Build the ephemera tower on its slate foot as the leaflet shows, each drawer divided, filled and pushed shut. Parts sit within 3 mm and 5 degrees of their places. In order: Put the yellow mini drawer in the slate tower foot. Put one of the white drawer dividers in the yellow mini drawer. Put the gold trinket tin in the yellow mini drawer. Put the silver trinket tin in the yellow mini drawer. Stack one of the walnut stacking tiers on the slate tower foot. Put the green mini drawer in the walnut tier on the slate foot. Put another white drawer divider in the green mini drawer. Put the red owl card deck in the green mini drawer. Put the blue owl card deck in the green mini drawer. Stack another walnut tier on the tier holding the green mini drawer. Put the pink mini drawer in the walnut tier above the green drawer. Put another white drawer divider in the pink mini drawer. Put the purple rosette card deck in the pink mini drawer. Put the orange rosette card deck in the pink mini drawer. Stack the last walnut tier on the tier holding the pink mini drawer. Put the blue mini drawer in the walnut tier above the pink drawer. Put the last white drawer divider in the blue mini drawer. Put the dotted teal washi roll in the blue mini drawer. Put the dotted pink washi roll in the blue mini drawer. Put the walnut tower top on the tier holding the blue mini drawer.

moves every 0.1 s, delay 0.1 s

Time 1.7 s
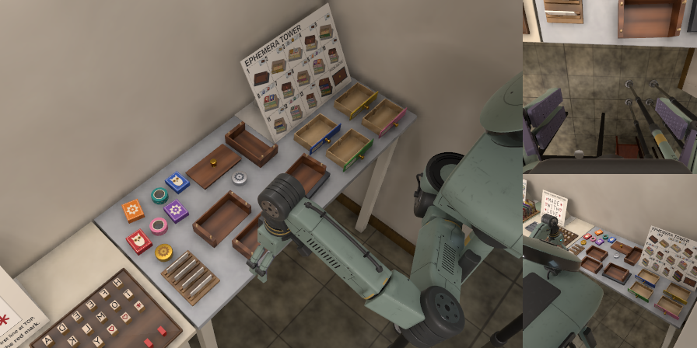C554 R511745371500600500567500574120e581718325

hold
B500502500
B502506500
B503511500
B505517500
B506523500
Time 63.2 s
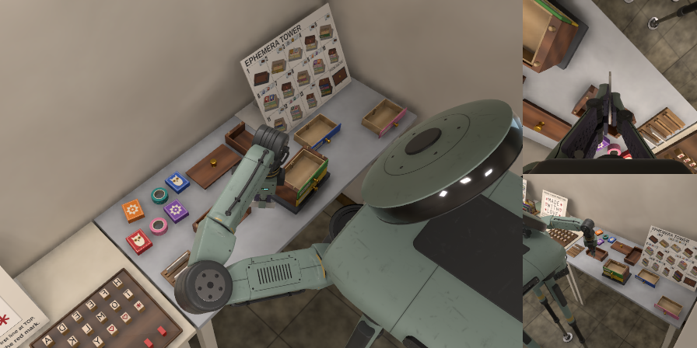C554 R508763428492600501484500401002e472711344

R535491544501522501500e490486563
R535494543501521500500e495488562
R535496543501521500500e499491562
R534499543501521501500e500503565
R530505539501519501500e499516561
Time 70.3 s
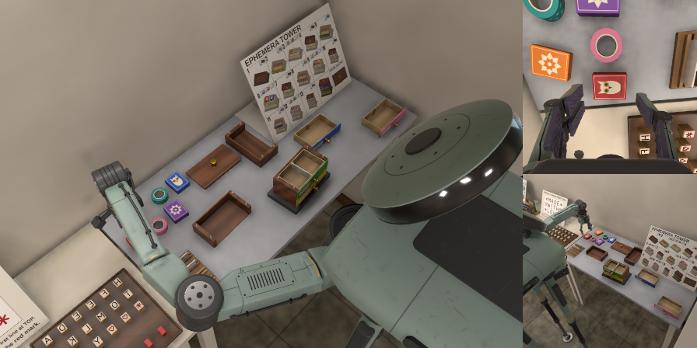C554 R415782408500600500565500424074e470730336

hold
R501506500
R501513500
R501519500499500500500
R500520501
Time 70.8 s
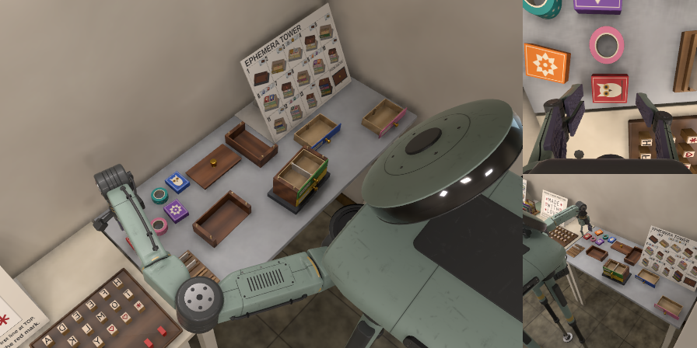C554 R415787408500600500565500424074e470732336

R500518501e499506501
R500513500500501500483
R501507500
R500503500
hold
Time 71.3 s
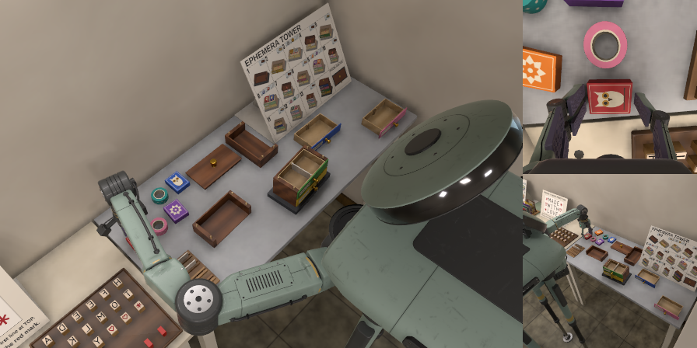C554 R415792408500600499565499424063e470735336

hold
hold
R500501500500499500494
hold
R500501500500500500500
hold
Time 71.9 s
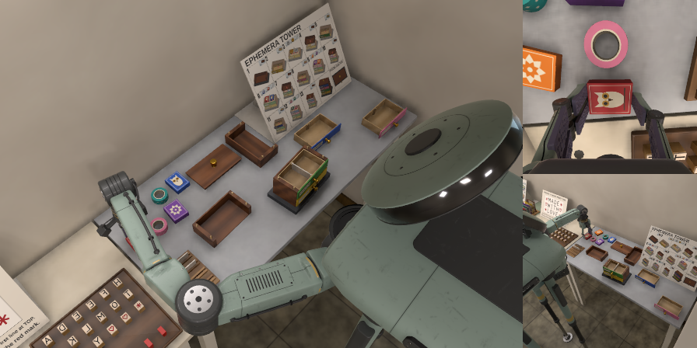C554 R415792408500600499565500424061e470735336

hold
R501491500
R504480502
R515470506
R528469511500499500500e504482495
R540474516500498500500e505481494
R545482518500497499500
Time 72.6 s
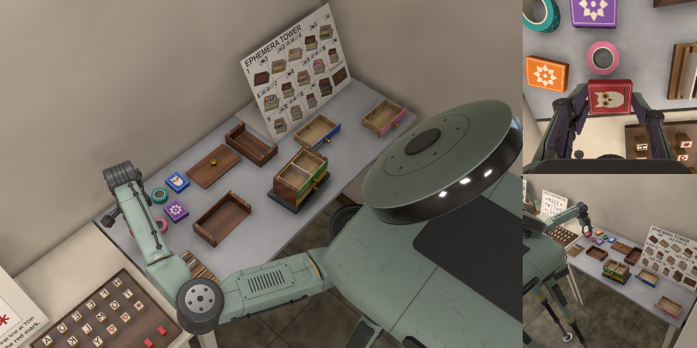C554 R424781411499600500566500425061e471727334

R549487520500497499500
R549488520500498499500e501492500
R551489520500498499500e501489502
R550489519500498499500e499490505
R551489520500497499500e498490508
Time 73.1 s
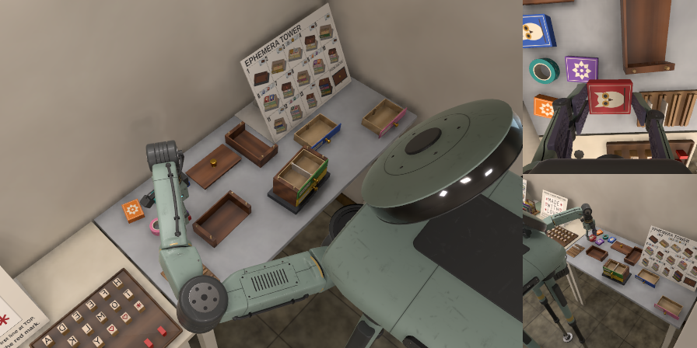C554 R452773422499600499569500428061e472723334

R550489521e497489512
R550489521500498499500e497487515
R550489521500498499500e496487518
R550489521501497499500e496487520
R550489521501497499500e496486523
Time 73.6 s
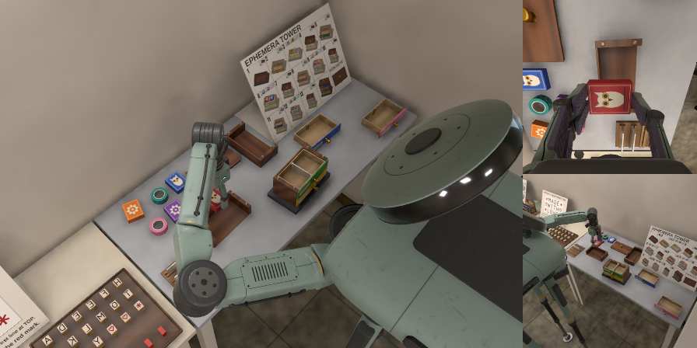C554 R476768431499600499572500431061e471716342

R551489520500498499500e497484527
R551489520500498499500e497483531
R551491521500498499500e498483534
R550492521500497499500e499485537
R551495521e495499543
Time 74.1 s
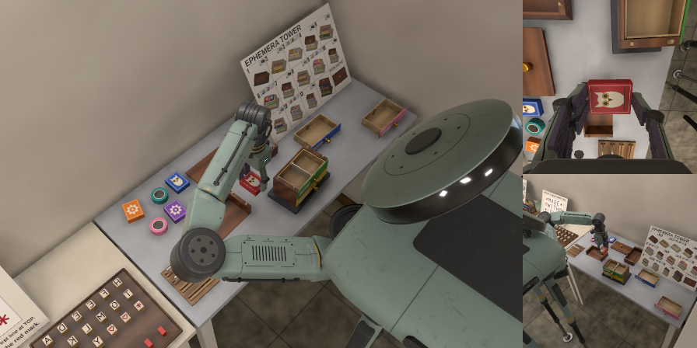C554 R502763441500600499575500434061e470707359

R550498520501498500500e496502545
R547502519501498500500e498502545
R540505516500498499500e498508542
R526509511e497513530
R512512505500499499500
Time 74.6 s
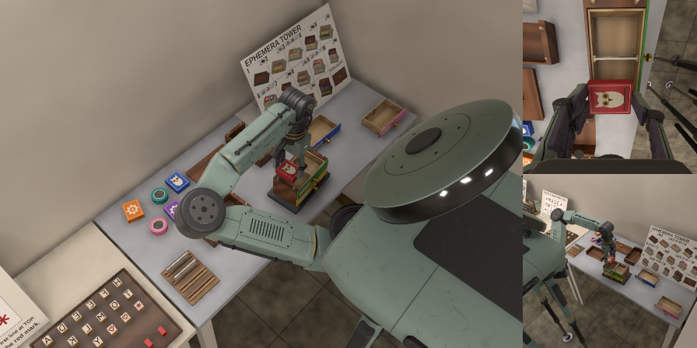C554 R527764450500600499578500437061e469710381

R503508501
hold
hold
hold
R499506501
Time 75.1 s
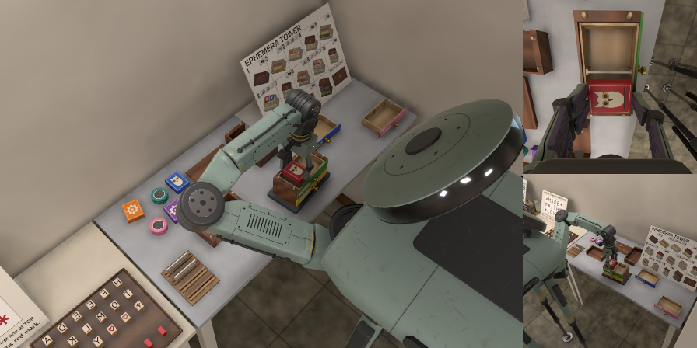C554 R527766450500600500578500437061e469711382

R499511501500501500500
R500512500
R500510500500500500515
R500506500500500500504
hold
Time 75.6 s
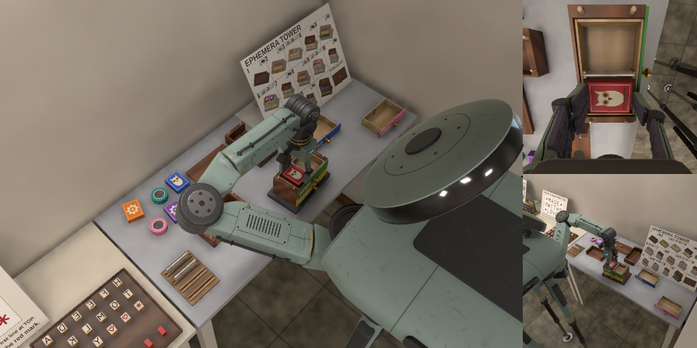C554 R527771450500600499578499437066e468713382

hold
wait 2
R497491501500500500509
R492482501
R477480502500501500500
R461486503e497502479
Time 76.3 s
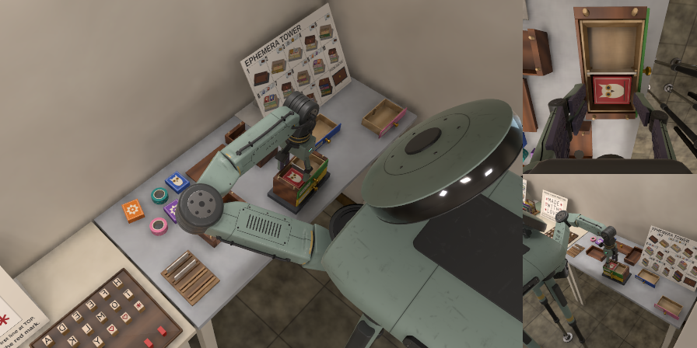C554 R523765451500600500577500436074e468712380

R449495504500501500500e496507476
R445502504500502500500e496511479
R444506504500502501500e496513482
R443506505500502501500e497512486
R444506505500502501500e497511490
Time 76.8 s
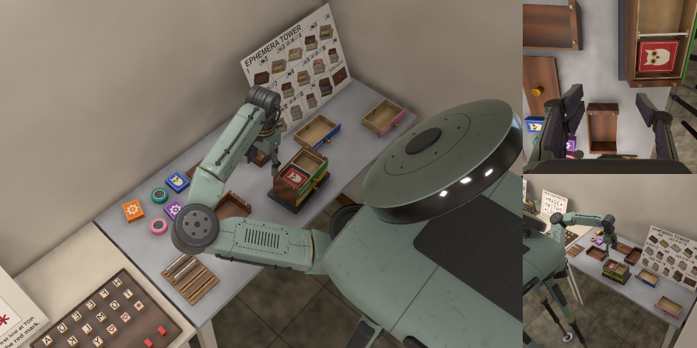C554 R498765453501600500575499434074e466718369

R444506505500502501500e498509493
R444506505500502501500e498508496
R445506505500502501500e498507499
R444506505500502501500e499506501
R444506505500502501500e498506505
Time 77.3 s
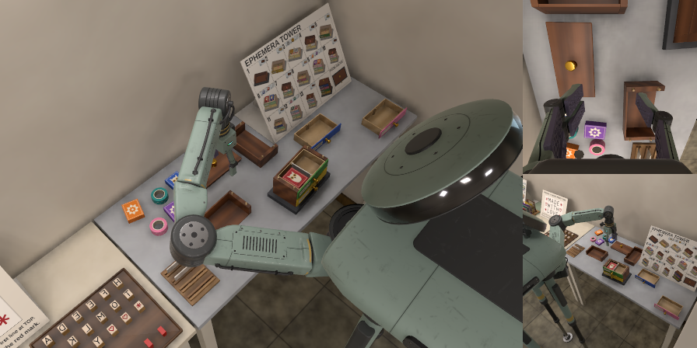C554 R468768456501600499573499432074e465723368

R443507505501502501500e499505508
R445510505501502501500
R452517505
R462525505500501502500
R477526503500501502500
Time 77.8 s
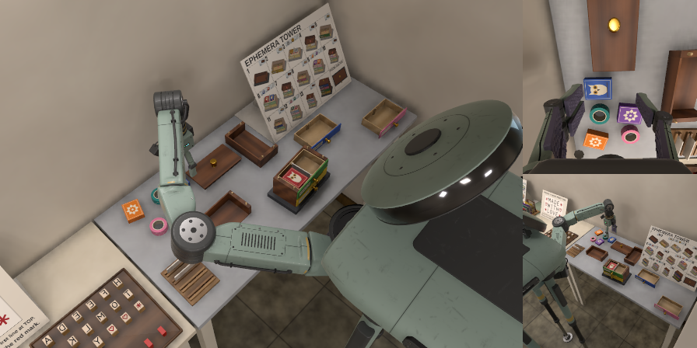C554 R441775459501600500571499429074e464728374

R491522502
R499512502
R501504501
hold
R500500500
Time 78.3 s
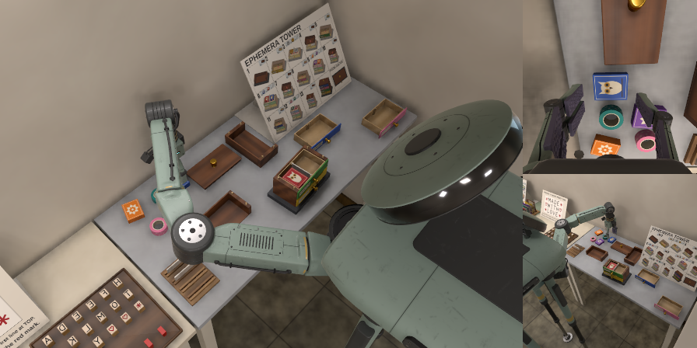C554 R437782460500600500570500429074e464731374

R500501500
R500506500
R501512500500499500500e499503499
R501518500500498500500e499506498
R501520500e499509498
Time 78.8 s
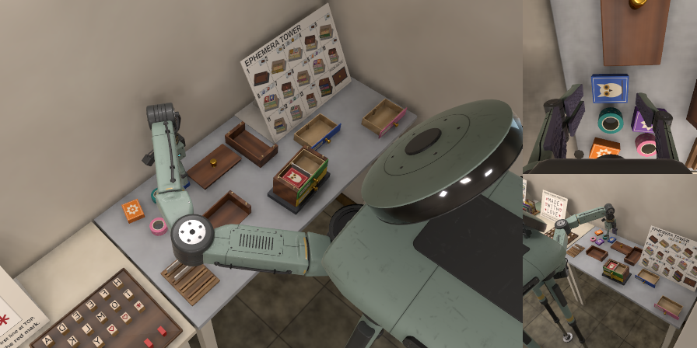C554 R437788460500600500571500430074e464733373

R500518500e499509499
R500513500500499499483e500505499
R500507500e500503499
R500503500500500500500
hold
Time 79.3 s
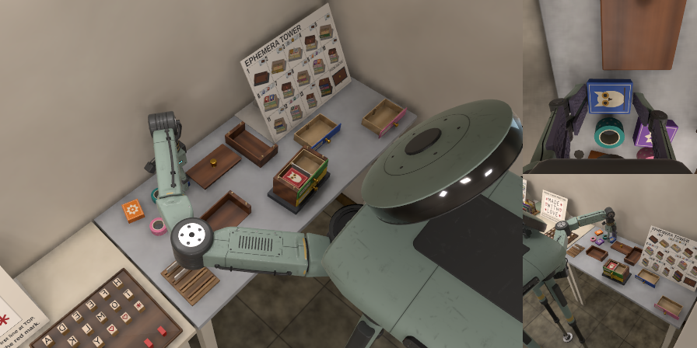C554 R437793460500600500572500431062e463736373

hold
R501490500
R504478500500500500495
R514466501
R527462502500499500500e502480496
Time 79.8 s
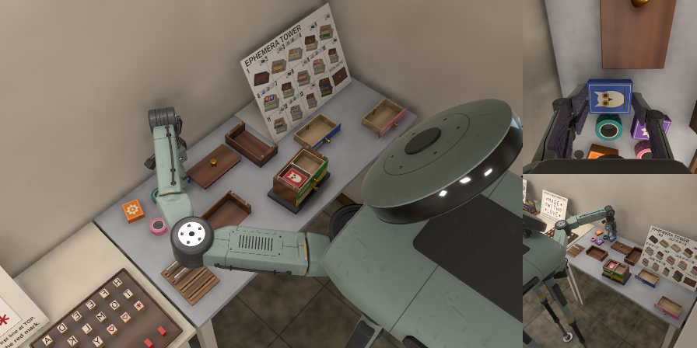C554 R440784460500600500572500431061e464732373

R540469502e502481495
R549477503500499500500e502486495
R553484503500499499500e501491498
R555485503500498499500e501491501
R556486503e502489504
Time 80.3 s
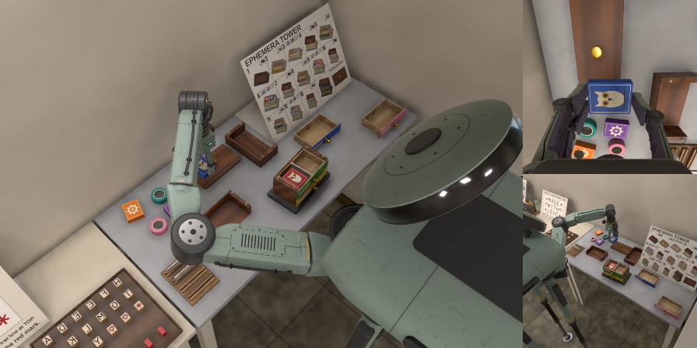C554 R464772461499600501574501432061e465725371

R557487503500498499500
R556487503
R557487503499499499500
R557487503499499499500e504487518
R556488504500498499500e505485519
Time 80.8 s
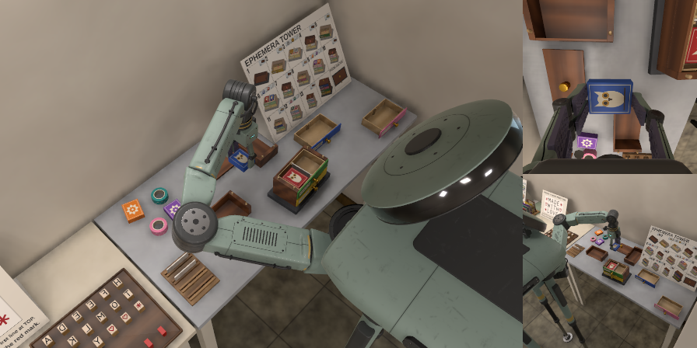C554 R497765462499600500575501434061e466719377

R557490504e506486522
R558493504500499499500e507487526
R557496503500499499500e508488528
R557499503500498499500e510488531
R553502503e511491531
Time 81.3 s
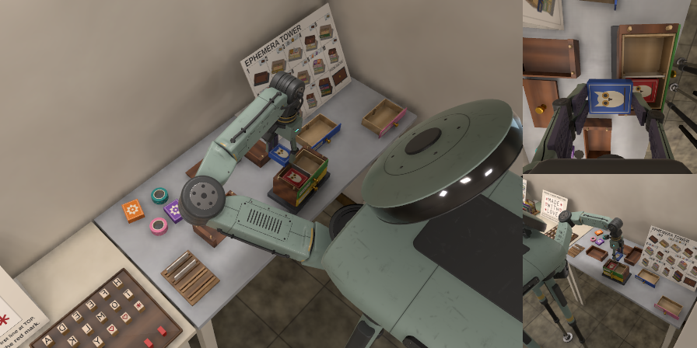C554 R526762463499600500577501437061e471711390

R546506503500499499500e511493529
R531510502500499499500
R515512501
R505508500
R501503500
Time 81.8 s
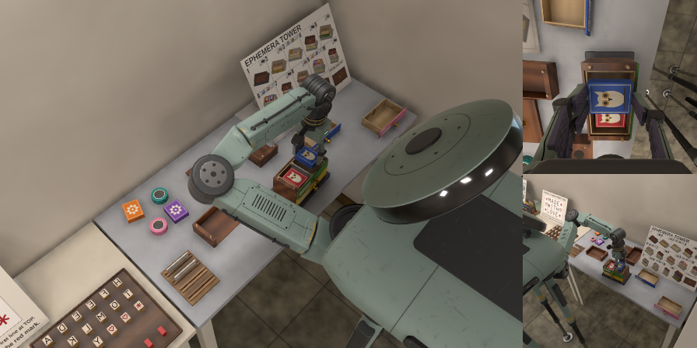C554 R538766463500600500578500437061e474710399

hold
hold
R499506500
R499511500
R500512500
R500509500500500500515
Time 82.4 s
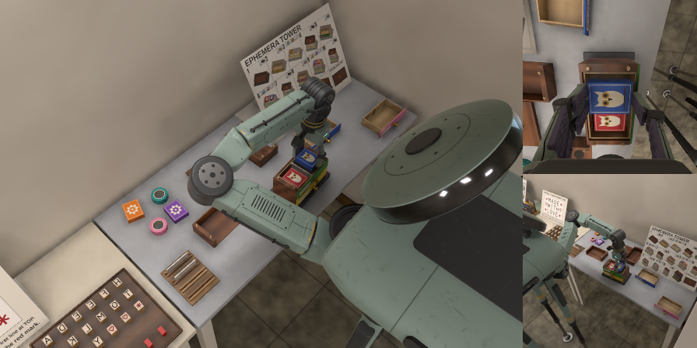C554 R537769463500600500578500437061e473712399

R500506500500500500504
R500502500
hold
hold
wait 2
R499491501500498500460
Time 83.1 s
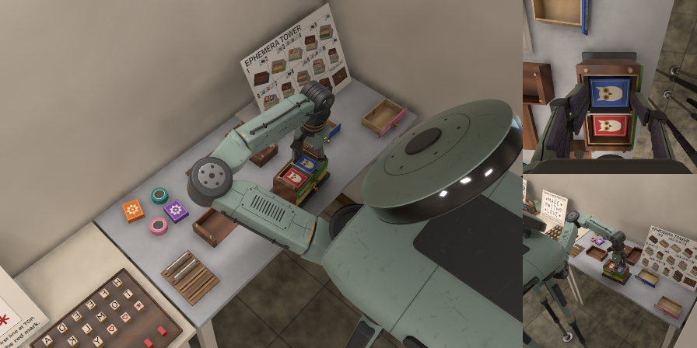C554 R537771463500600500578500437066e473713400

R496482502500496500460
R488480505500488500460e502487493
R479484509500480500461e502486490
R473493512500473500500e500490489
R470499513500470500500e496504493
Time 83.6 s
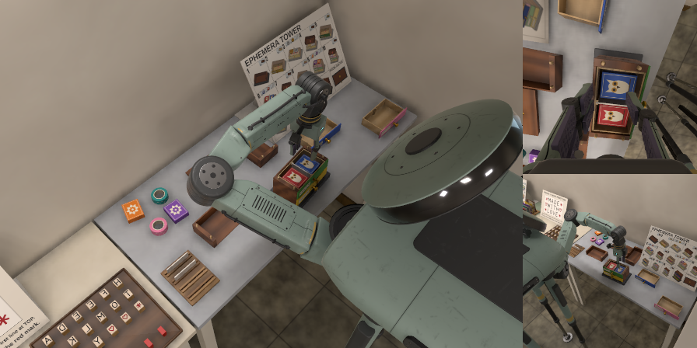C554 R530764467500600500592500461033e474707396

R468503514500469500500e494513497
R468505514500469500500
R468505514500469500500
R468504514500468500500
R467504514500467501500e501495497
